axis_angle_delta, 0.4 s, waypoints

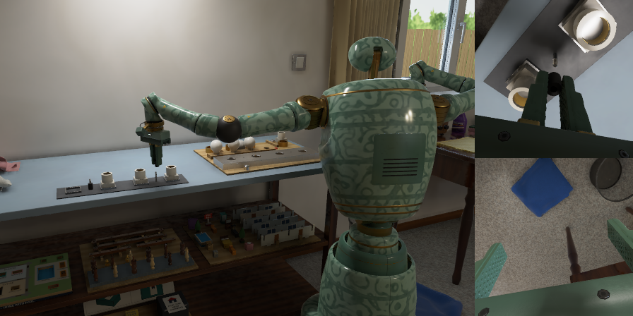R 455 -368 176, 0 0 -100, 99 17 0, 110. L 160 791 80, 1 -1 -100, 70 71 0, 14. Base. Camera -1317 689 522, 95 -13 -28, -13 -99 1

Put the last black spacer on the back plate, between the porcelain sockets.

right position: 0.0 0.0 0.0
left position: -0.1 0.2 -0.8; rotation: 0.98 0.21 0.07 0.5; gripper: 0.0
base: 0.0 0.0 0.0
